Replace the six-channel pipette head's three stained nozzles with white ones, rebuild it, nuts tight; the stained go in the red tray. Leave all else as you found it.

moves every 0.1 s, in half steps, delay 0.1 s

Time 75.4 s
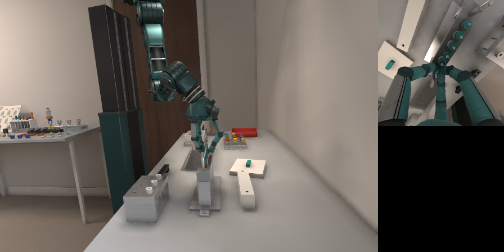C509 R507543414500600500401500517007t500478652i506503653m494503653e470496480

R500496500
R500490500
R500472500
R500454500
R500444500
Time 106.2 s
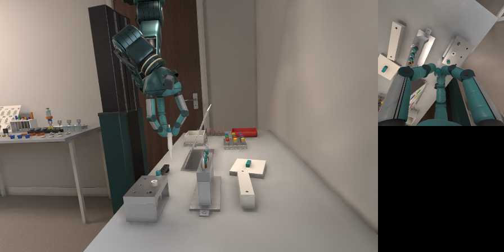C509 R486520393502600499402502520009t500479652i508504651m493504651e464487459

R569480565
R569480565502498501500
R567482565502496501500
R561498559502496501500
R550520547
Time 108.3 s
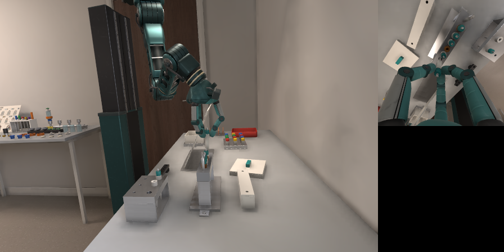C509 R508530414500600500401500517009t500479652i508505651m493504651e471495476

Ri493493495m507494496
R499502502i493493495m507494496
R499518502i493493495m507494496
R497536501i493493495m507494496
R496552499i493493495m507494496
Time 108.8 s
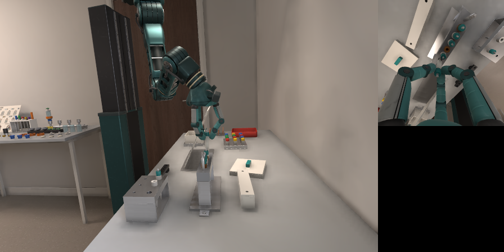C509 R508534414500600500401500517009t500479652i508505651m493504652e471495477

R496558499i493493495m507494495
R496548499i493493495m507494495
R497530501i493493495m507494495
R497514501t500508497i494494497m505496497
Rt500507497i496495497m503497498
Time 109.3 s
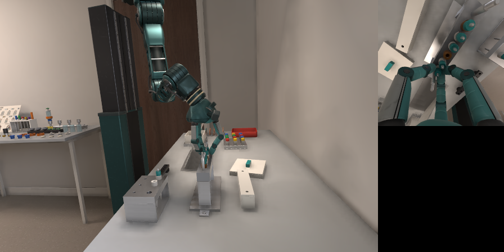C509 R507545414500600500401500517009t500479652i508505652m493504651e470496480

Ri496495497m503497498
Ri496495497m503496498
Ri495495497m504496498
Rt500497499i502501500m498501500
Rm497501500
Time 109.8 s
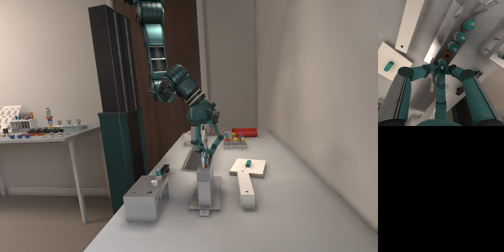C509 R507545414500600500401500517011t500478652i509505652m492505652e470496480

Rt500497499i503501500
Rt500496500
Rt500494501i501500500
Rt500493501
Rt500494501
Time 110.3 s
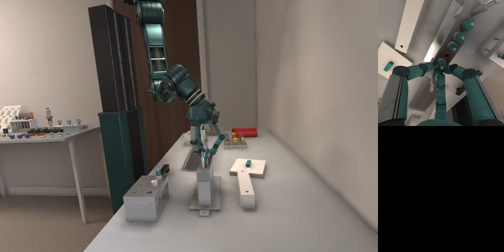C509 R507545414500600500401500517019t500471652i511506652m489506652e470496480

hold
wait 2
R497498501
R494490501
R494464501
R497438498
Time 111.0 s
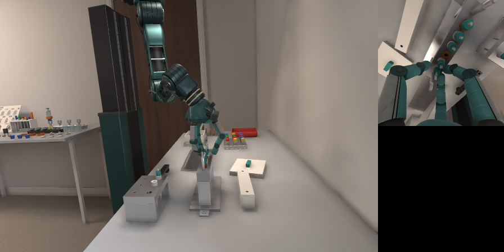C509 R506543414500600500401500517022t500467652i511506652m489506652e470496480

R496436481
R494456462
R493498457
R494536459
R497558476
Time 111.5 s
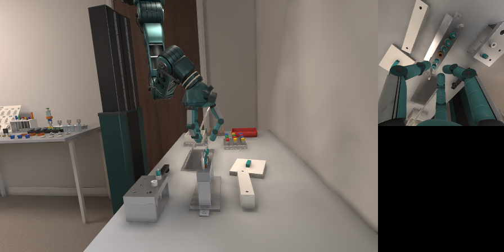C509 R505534407500600500401500517022t500467652i511506652m489506652e471493471

R500560493
R503544502
R506522502
R506508499
hold
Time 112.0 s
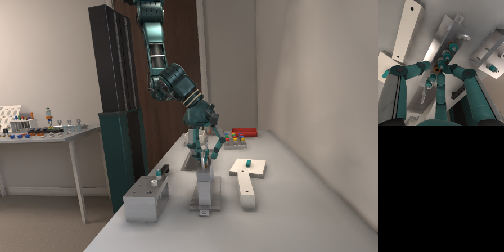C509 R505545405500600500401500517022t500467652i511506652m489506652e471493471

Ri499499501m500500501
Ri498499500m501499500
Rt500502500i499499500
R500502500500498500500t500508500m501499500
Rt500511500
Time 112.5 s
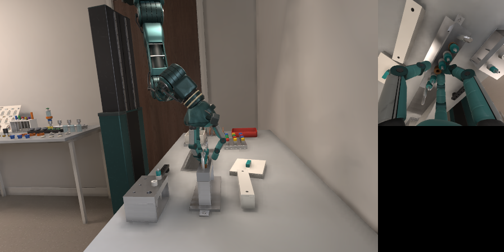C509 R505545405500600500401500516018t500470652i510505652m490506652e471493471

R500500500500498500500t500511500
Rt500512500
Rt500505500
Rt500502498i496497498m505497498
Rt500503497i493496497m508496496
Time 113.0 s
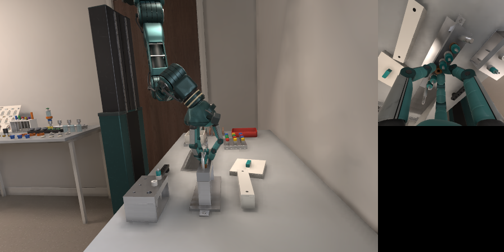C509 R506545405500600500401501515012t500479653i510506652m490506653e471493471

R497502501502502501500t500505497
R500502500t500509497i492495497m508495496
Rt500510496i492495496m509495495
Rt500510496i491494495m510494495
Ri491494494m510494494
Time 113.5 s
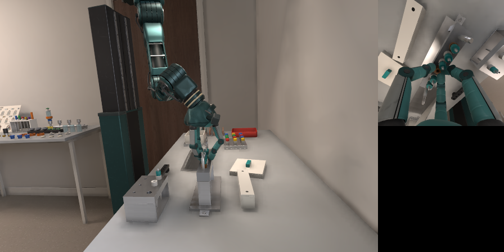C509 R505545405500600500401500516009t500479652i507504652m492504652e471493471

hold
R500500500i491494494m509493494
R500498500i492494495m509493495
R500486500i492493495m509493495
R500450500t500509497i492493495m509493495
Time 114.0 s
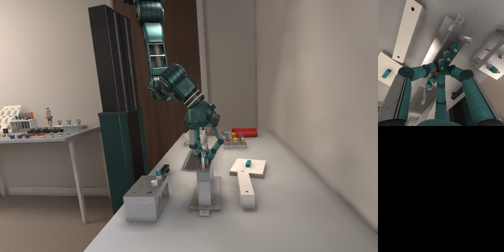C509 R505544405500600501401500516009t500479652i507504652m493504652e471493471

R500416500i492493494m509493494
R500402500t500510496i492493494m508492494
R504406505500500500500i492492494m508492494
R520420524496494499500t500509496i492492495m508492494
R539440549493488500500i492492494m508492494
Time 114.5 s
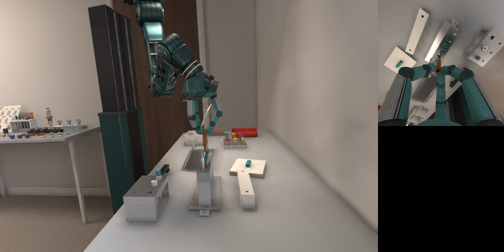C509 R507521407501600498401501515008t500478653i507504652m493504652e473491468

R553462571490484500500i492492494m507492494
R563478582488482499500i492492494m507492494
R566486587489480498500i493492495m507492495
R566486587489480498500i493492495m507492495
R565484586488478499500i493492495m507492495
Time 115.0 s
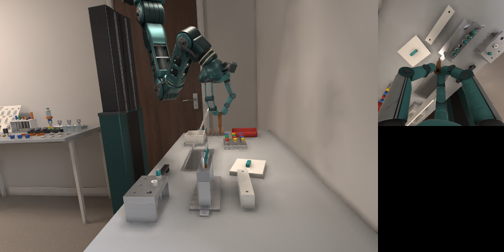C509 R523514428502599488400502497009t500478653i507504651m493504652e476495481

R563484585488480499500i493491495m507491495
R565486586488480499500i493491495m507491495
R564488588489480498500t500510496i493491495m507491495
R562490589488478496500i493491495m507491495
R559494591487478498500i493491494m507491494
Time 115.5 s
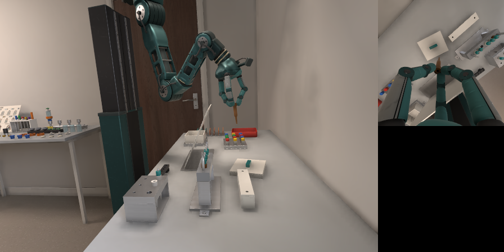C509 R540510451507597477402502478009t500479653i507504652m493504652e479497491

R555496593487478498500t500509496i493491494m507491494
R551498596489478498500i493491494m507491494
R547504598491478496500i494491495m506491495
R544508598491476496500i494491495m506491495
R541510599492474494500i494491495m505491496
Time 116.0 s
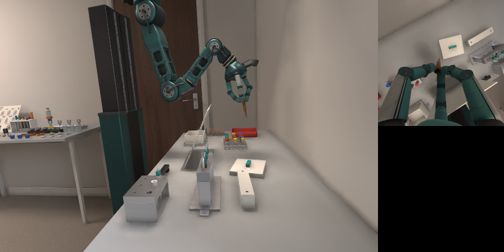C509 R554511477514594468409500458008t500478653i507504651m494504651e480498500

R538512599493474493500i494491495m505491496
R533516600494474491500i494491495m505491496
R530520601494474491500i494491495m505491495
R526522603494474491500i494491495m505491495
R523524604496474492500i494491495m505491495
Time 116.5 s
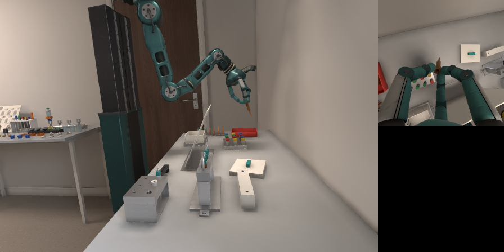C509 R563515504529590467422502438008t500478653i507504651m494504651e477498506

R520526601496474492500i494491495m505491496
R518528600496474492500i494491495m504491496
R517530602496474492500i494491495m504491496
R517530602494474491500i494491495m505491496
R517528602494474491500i494491495m505491496
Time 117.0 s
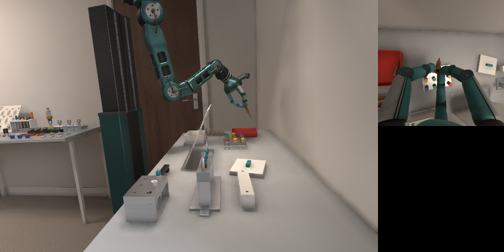C509 R569523535544585470441503419008t500478653i507504651m493504652e477498511

R517528602496474492500i494491495m505491496
R517530602496474492500i494491495m505491495
R519530603495474494500i494491495m505491495
R518530600495474494500i494491495m505491495
R518530600496474492500i494491495m504491496
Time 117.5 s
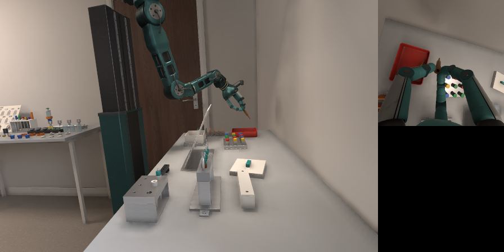C509 R574530560554581477459501409008t500478653i507504651m494504651e483496519

R517534599494472491500i494491495m504491496
R515542591496474492500i494491495m504491496
R512558564498482496500i494491495m504491496
R508566535499492497500i494491495m504491496
R504544512i494491495m504491496
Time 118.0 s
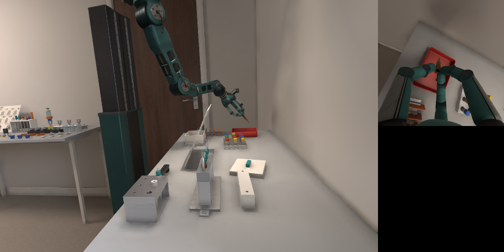C509 R577544580562576483476498403008t500478653i507504651m493504651e489492528

R501516503i494491495m504491496
Ri494491495m504491496
Ri494491495m504491496
R499506497i494491495m504491496
R501532498i494491495m504491496
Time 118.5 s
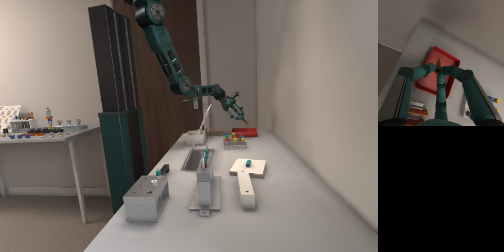C509 R577546581563576484476499403008t500478653i507504651m493504651e489492528

R501554498i494491495m504491496
R501548498i494491495m504491496
R498532499i494491495m504492496
R500514500i494491495m504492496
R499504502i494491495m504491496
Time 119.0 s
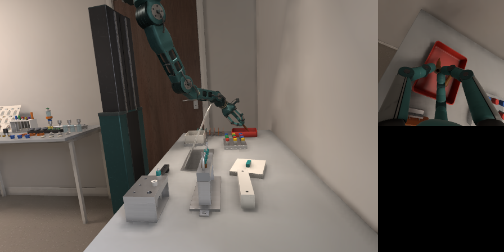C509 R577556580563576484476499403008t500478653i507504651m493504651e491490530

R500500500i494491495m504491496
Ri494491495m504491496
Rt500497499i503501500m497501500
hold
Rt500497499
Rt500496499i503501500m497501500
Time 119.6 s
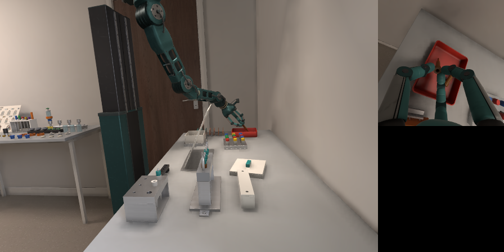C509 R578556580563576484476499403014t500475652i509505651m491505651e491490530

Rt500495500i503502500m497502500
Rt500493501i503502501m497502501
Rt500493501m498501501
Ri501500501
hold
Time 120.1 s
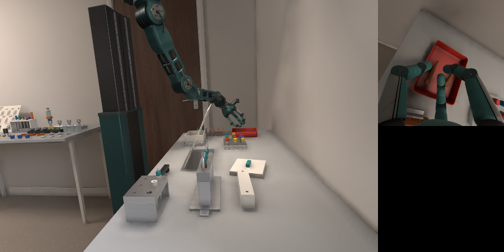C509 R578556580563576484476499403024t500467652i512507652m488507652e491490530

hold
hold
hold
R491488503
R484472506
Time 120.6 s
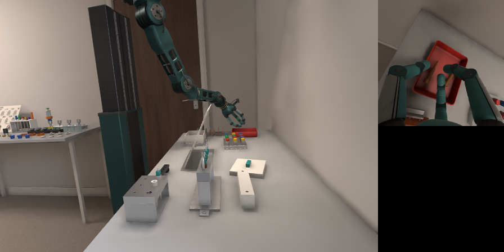C509 R577556580563576484476499403025t500465652i512507652m488507652e490491530

R488446504
R493424495
R493420471502506501500
R486432442502516504500
R482448417504524505500
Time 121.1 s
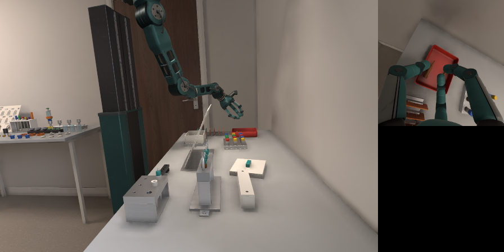C509 R574540577562577483474500404025t500465652i512507652m488507652e485494524

R479462403507528505500
R478470395507530505500
R476472394504530505500
R476472394504530505500
R478472395507530505500
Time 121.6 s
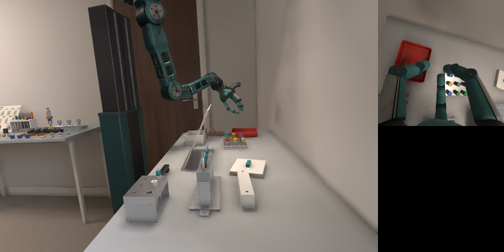C509 R568530550552581473450503413025t500465652i512507652m488507652e475498513

R478472395507530505500
R478472395504530505500
R478472395504528505500
R477470396505528506500
R478470395505530506500
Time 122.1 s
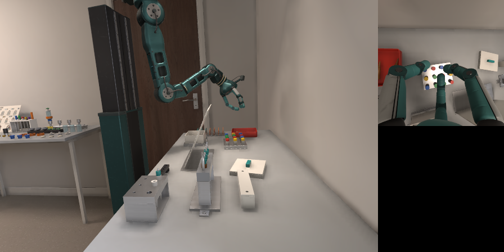C509 R561522522540585466429506430025t500465652i512507652m488507652e468499506

R478472395505530506500
R478472395504530505500
R477472396504530505500
R478470395505530506500
R476472394505528506500
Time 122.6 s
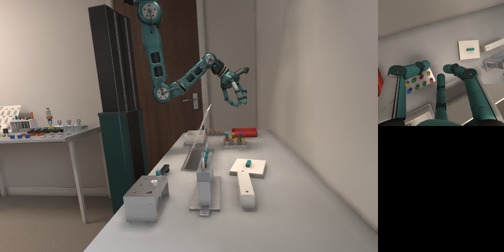C509 R554515493526589463413505452025t500465652i512507652m488507652e469499504

R473474394504528505500
R469476396504530505500
R464480397505532506500
R458486398505532506500
R452492401505532506500
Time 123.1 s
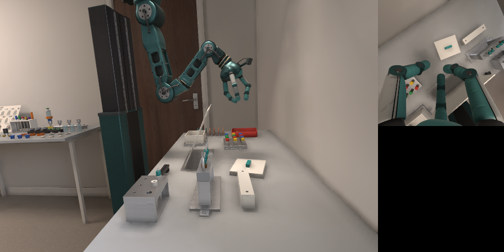C509 R546508465511592463403502478025t500465652i512507652m488507652e476499499

R445496404508530506500
R441500406509524504500
R436506410511516502500
R428512414512510501500
R425516419513508499500
